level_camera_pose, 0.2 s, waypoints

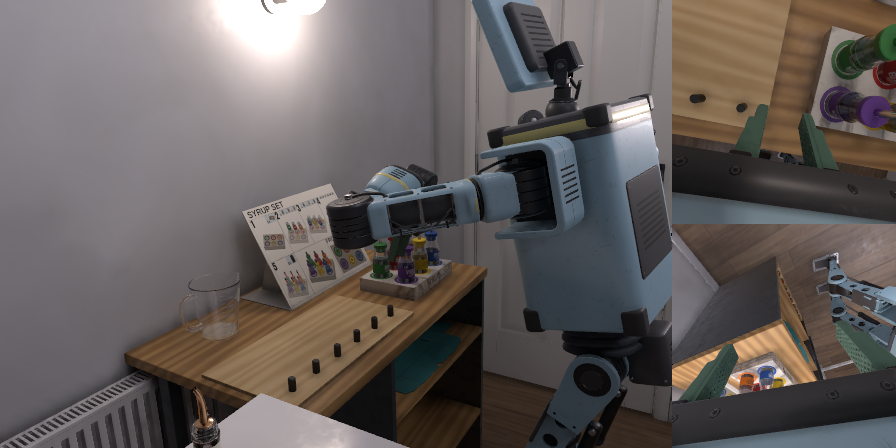R 569 375 1737, -19 97 -18, 69 0 -73, 110. L 134 456 1375, -26 94 20, 57 -1 82, 36. Base. Camera 1470, -1 26 97, 100 5 0
R642594684481597482569500427110 L533614594474594520557499582036 B500500500

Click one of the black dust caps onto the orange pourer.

R642594684482597483569500427110 L530623584474594520557499582036
